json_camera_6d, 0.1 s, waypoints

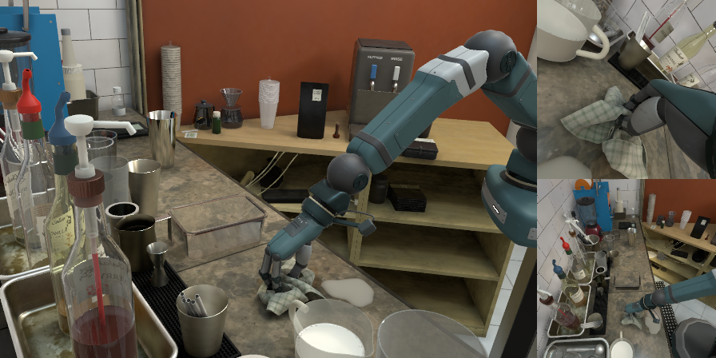R 26 196 856, -12 92 38, -88 8 -47, 0, tips 18 40 123, 21 56 126, 4 53 125. Camera 1445, 5 -91 -41
{"arm": {"position": [0.026, 0.196, 0.856], "rotation": [0.466, 0.392, -0.793, -0.877, 0.084, -0.474], "gripper": 0.000, "thumb": [0.018, 0.040, 0.123], "index": [0.021, 0.056, 0.126], "middle": [0.004, 0.053, 0.125]}}

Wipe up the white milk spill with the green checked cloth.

{"arm": {"position": [0.036, 0.176, 0.902], "rotation": [0.451, 0.395, -0.800, -0.885, 0.080, -0.459], "gripper": 0.000, "thumb": [0.021, 0.076, 0.102], "index": [0.019, 0.026, 0.110], "middle": [0.005, 0.041, 0.118]}}
